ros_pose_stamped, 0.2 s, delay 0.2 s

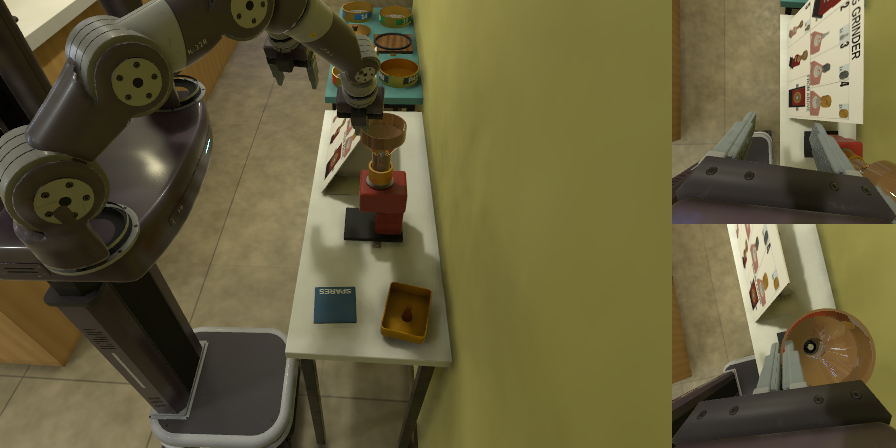R 443 249 316, 4 41 -91, 100 -9 1, 6. L 289 373 369, 8 38 -92, 98 -21 0, 76. Base. Camera 428 -558 862, -4 68 -73, 100 4 -3
right_pose: {position: {x: 0.4426, y: 0.2488, z: 0.3163}, orientation: {x: -0.721, y: -0.661, z: -0.158, w: 0.139}}
right_gripper: {position: 0.0062}
left_pose: {position: {x: 0.2888, y: 0.3727, z: 0.3689}, orientation: {x: -0.761, y: -0.618, z: -0.152, w: 0.126}}
left_gripper: {position: 0.0755}
base: {forward: 0.0000, left: 0.0000, turn_left: 0.000}

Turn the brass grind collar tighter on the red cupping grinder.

right_pose: {position: {x: 0.4424, y: 0.2472, z: 0.3111}, orientation: {x: -0.721, y: -0.661, z: -0.158, w: 0.138}}
right_gripper: {position: 0.0000}
left_pose: {position: {x: 0.2889, y: 0.3729, z: 0.3688}, orientation: {x: -0.761, y: -0.618, z: -0.152, w: 0.126}}
base: {forward: -0.0001, left: 0.0000, turn_left: 0.000}
